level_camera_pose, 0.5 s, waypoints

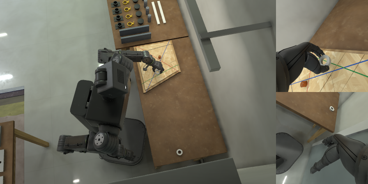R -120 1552 183, -32 95 5, 93 32 -15, 81, tips 13 -10 103, 18 89 104, 3 90 105, -11 90 102, -24 88 86. L 110 1557 800, 0 100 0, -99 0 16, 33, tips 13 -16 104, 20 -61 105, 5 -62 105, -9 -35 47, -18 -35 43. Base. Camera 1645, -2 93 38, 100 3 0
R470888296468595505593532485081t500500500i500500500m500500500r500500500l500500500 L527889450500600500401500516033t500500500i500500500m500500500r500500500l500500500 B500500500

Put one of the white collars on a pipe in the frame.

L532890483500600500401500516018t503470490i498516496m500515495l501501500
